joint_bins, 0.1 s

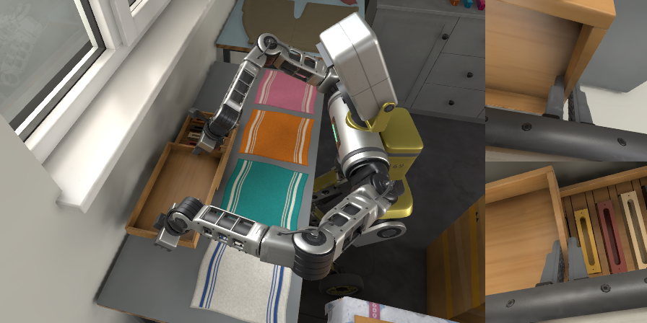R joints 115 12 -112 87 -98 73 90, 554 -35 90, 52 -12 -85, -22 -98 0, 8. L joints 116 45 -123 78 -78 51 17, 627 286 90, 51 -12 -85, 22 98 0, 8. Torso joints 240. Base. Camera 393 681 931, 0 -62 -78, -100 0 0

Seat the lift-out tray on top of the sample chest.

130 138 127 137 126 127 128 0 130 124 127 134 124 127 139 0 128 128 128 128
